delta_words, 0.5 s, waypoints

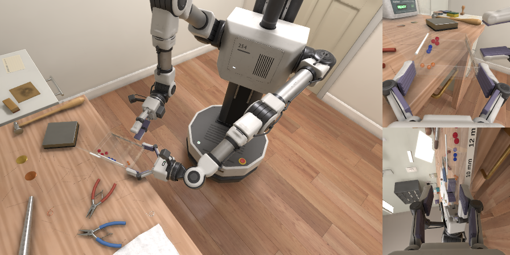R -128 640 474, -38 20 -90, 8 98 19, 44. L -127 681 400, -93 7 35, 35 0 94, 95. Camera 694, 8 78 62, 100 -10 0

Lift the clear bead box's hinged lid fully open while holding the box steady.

R left 3 down 41 near 14 tipnear 1 L left 1 tipaway 0 close 39
